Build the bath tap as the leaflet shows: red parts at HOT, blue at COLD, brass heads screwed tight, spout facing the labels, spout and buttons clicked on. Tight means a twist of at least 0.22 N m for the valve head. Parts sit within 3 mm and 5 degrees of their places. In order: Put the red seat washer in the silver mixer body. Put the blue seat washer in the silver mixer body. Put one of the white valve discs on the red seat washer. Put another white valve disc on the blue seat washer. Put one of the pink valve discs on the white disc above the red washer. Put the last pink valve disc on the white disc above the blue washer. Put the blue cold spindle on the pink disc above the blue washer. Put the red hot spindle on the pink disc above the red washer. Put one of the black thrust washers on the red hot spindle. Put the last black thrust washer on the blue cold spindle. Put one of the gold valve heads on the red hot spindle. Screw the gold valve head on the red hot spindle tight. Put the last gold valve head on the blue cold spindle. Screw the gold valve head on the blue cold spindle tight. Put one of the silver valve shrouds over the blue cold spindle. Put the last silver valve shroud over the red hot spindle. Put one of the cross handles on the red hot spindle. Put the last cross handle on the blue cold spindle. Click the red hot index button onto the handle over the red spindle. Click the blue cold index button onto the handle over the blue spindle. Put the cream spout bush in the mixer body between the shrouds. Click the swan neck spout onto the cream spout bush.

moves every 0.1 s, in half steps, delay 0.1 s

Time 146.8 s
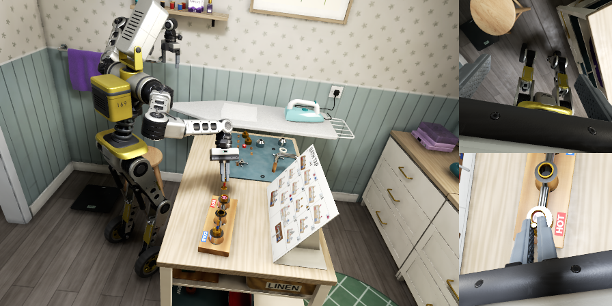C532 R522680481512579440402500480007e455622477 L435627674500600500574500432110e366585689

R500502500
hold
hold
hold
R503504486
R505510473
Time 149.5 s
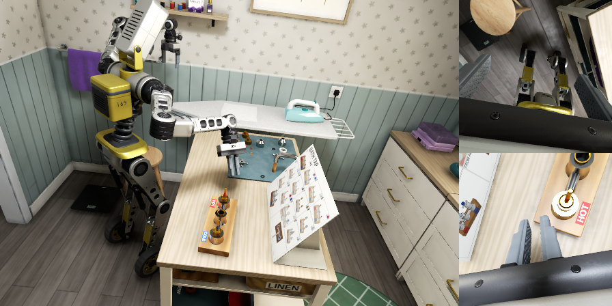C532 R534678493525581447409500458014e462622478 L435627674500600500574500433110e366585689

R557516602506462503500e574510524
R557516602506462503500
R557516602506464503500
R556516604507464504500
R556516604505462506500
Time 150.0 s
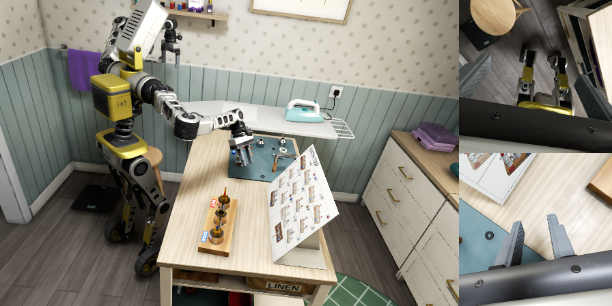C532 R549682521537585462429499430032e481624485 L435627674500600500574500432110e366584689

R555516602504462504500e566512545
R555516602504462504500
R553516604505462506500
R553516604505462506500
R553516604503462506500
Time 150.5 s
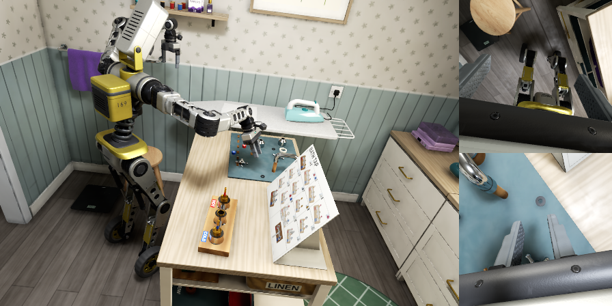C532 R564686548543588480458500409032e499627498 L435627674500600500574500433110e366585689

R553516604503462506500
R553516604503462506500
R552516602503464506500
R552516602501464504500e542508583
R553516601501462504500e537504586
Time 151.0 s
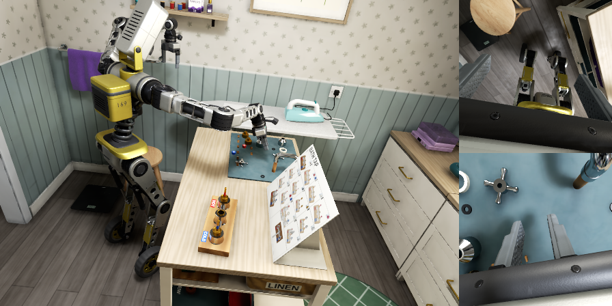C532 R579691579541591497494500400032e516630522 L435627674500600500574500432110e366585689

R552518599500462506500
R549522596500464506500
R545526589500468506500
R535526566500476503500
R523522542500484500500
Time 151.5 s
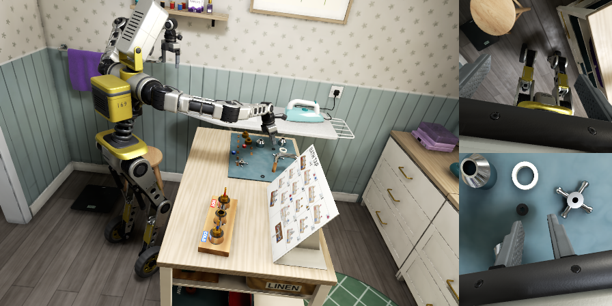C532 R591697603535593509524500403032e522633548 L435627674500600500574500432110e366585688

R513518520500490500500
R507514510
R503510503
R501506501500500500500
hold
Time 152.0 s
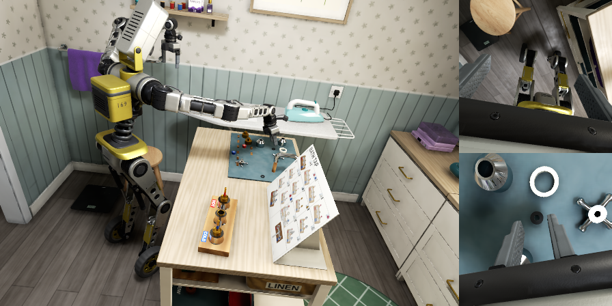C532 R593701606534593510529500404032e521635553 L435627674500600500574500432110e366585688

hold
hold
R507514499
R513526502
R513534505
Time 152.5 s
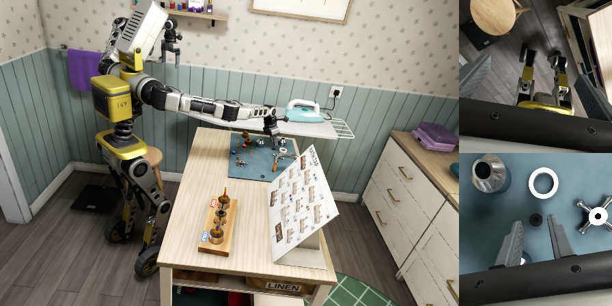C532 R595703606534593510529500404032e521637556 L435627674500600500574500432110e366585688

R507534504
R503528500
R500518500
R500510500
R501506501
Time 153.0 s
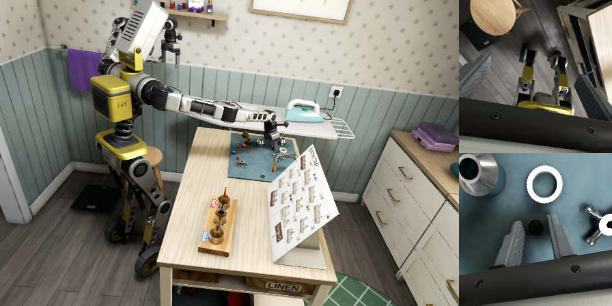C532 R595710607534593510529500404032e520640559 L435627674500600500574500432110e366585688

R500504500
R500504500
hold
hold
R500502500500500500484
hold
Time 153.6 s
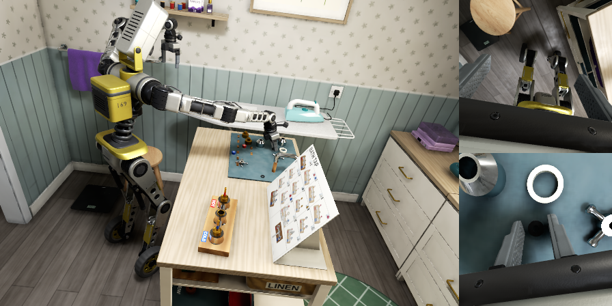C532 R595710607534593510529500404029e520641560 L435627674500600500574500432110e366585688

hold
hold
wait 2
R496478493500498500500
R492454483500496500500
R477442455500490500500
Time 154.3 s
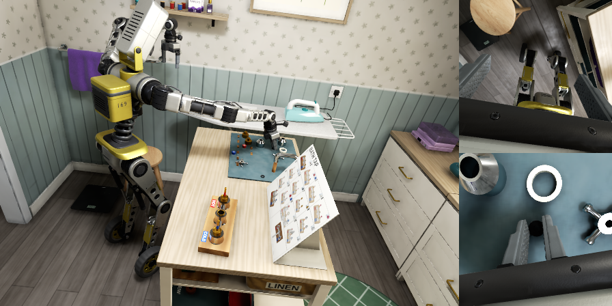C532 R595707606535593511530500404019e520640558 L436627674500600500574500433110e366585688

R460450428499482501500
R451460409500478503500
R448468406501476501500
R448474406501476501500
R448478403500476503500
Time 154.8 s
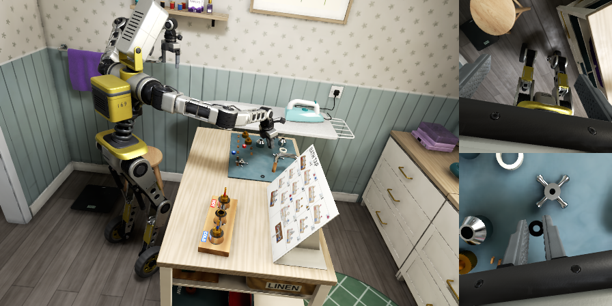C532 R584696585533593516546500411019e518632528 L435627674500600500574500432110e366585688

R448480403499476501500
R448480403500476500500
R447480405501476501500
R448480403501476501500
R448482403499476501500
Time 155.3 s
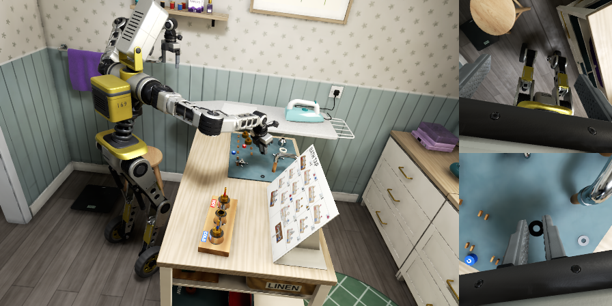C532 R569690557528593524565500424019e499626498 L435627674500600500574500433110e366585688

R447482402499476501500
R447480402500476500500e424492445
R448480403501476501500e422496452
R447482405501476501500e424502459
R448482403499476501500
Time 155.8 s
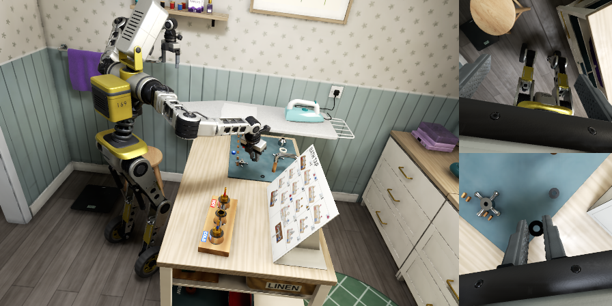C532 R554684531522593529580500440019e478624484 L435627674500600500574500432110e366585689

R448480403499476501500
R448480403499476501500
R447480405500476500500e434506482
R448480403500476500500e441510487
R448480403500476500500e451504491
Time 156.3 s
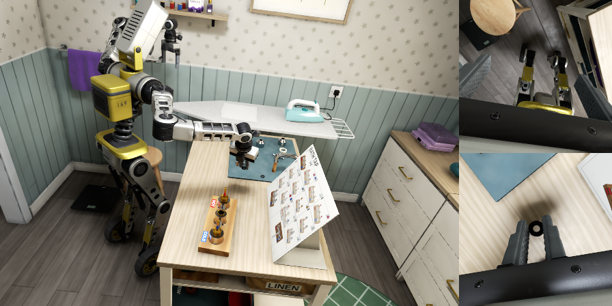C532 R542679508516593533590500457019e464624479 L435627674500600500574500433110e366585689

R447482402499476501500e459498494
R447484402499476501500e466502496
R449488405500476500500
R455496416500478500500
R463502434499482501500
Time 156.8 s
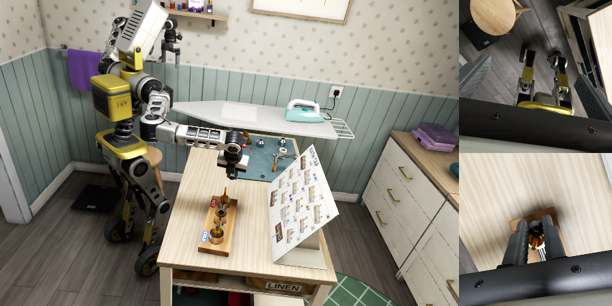C532 R528675482509593535598500478019e453625477 L435627674500600500574500432110e366585689

R475508455499490501500
R485512473499494501500
R493510487
R497508494
R500506497
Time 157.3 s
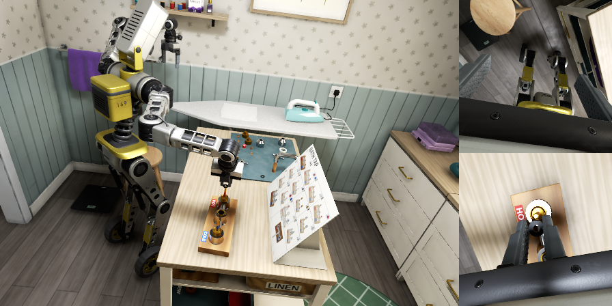C532 R523677473505593535599500485019e452625477 L435627674500600500574500433110e366585689

hold
R501502501
hold
R500500500
hold
R500500503
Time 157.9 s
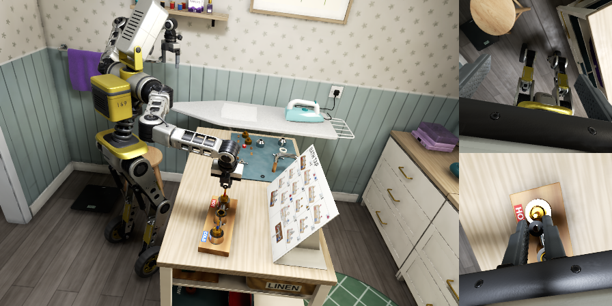C532 R523678473505593535599500485019e452625477 L435627674500600500574500433110e366585689

R502506511
R504510521
R504514519
R502514511
R501514504
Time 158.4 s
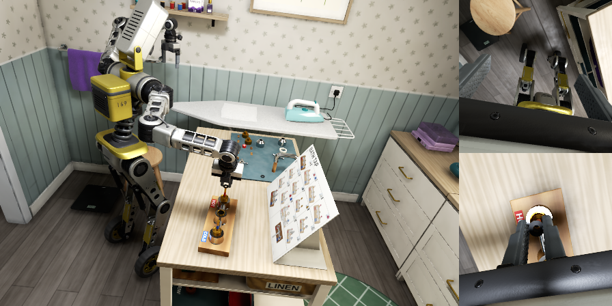C532 R523681477505594535599500485019e451626477 L435627674500600500574500432110e366585689

R501512501
R500516500
R500522500
R500532500
R500538500e499522501
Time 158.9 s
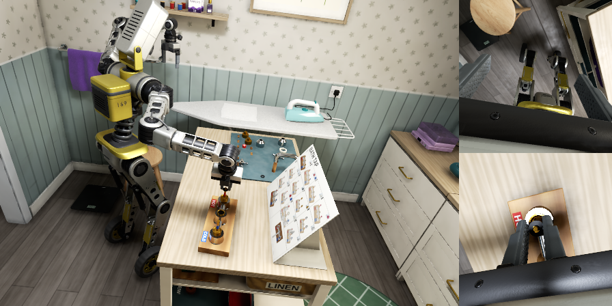C532 R523686477505593535599500485019e452628477 L435627674500600500574500432110e366585689

R500536500
R499528499
R500518500
R500512500
R500506500
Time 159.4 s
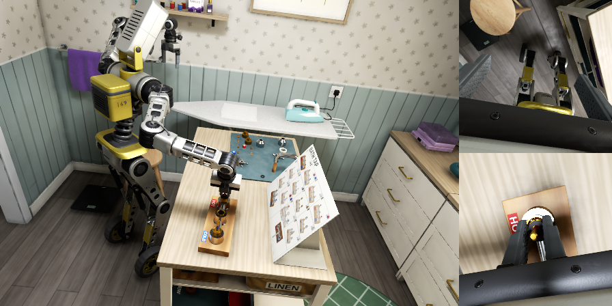C532 R523693477505593535599500485019e452631477 L435627674500600500574500432110e366585689

R500504500500500500510
R500502500500500500508
hold
hold
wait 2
R500478500
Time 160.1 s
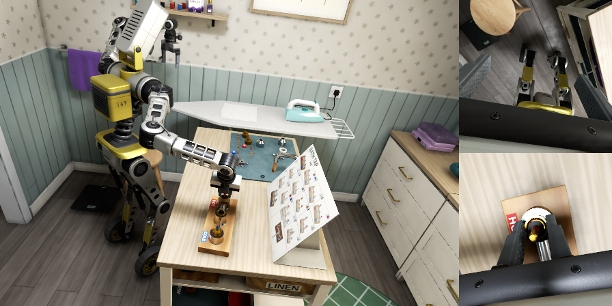C532 R523693477505593535599500485027e452632477 L435627674500600500574500433110e366585689

R500456500
R499444499
R501446504
R512456524497508500500
R525468550493518501500e500488500
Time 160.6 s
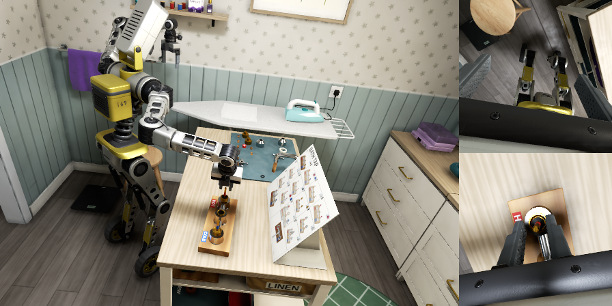C532 R524682478505594535599500484027e451626477 L435627674500600500574500433110e366585689

R539490573489526502500
R548510587487532504500
R554522590487534504500
R556524590489534505505
R559526587489534505500e574490515
